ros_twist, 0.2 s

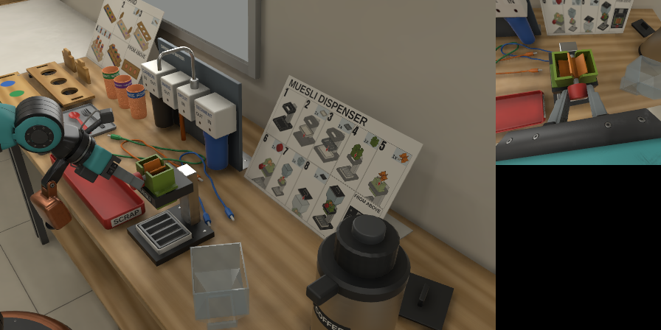R 472 -83 194, 65 -12 -75, 12 -96 26, 32. Base. Camera 244 -946 835, 42 71 -57, 86 -51 0

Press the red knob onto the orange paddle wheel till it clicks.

twist: {linear: {x: 0.012, y: -0.001, z: 0.002}, angular: {x: 0.00, y: 0.00, z: 0.00}}
gripper: {position: 0.023}
cmd_vel: {linear: {x: 0.000, y: 0.000}, angular: {z: 0.00}}
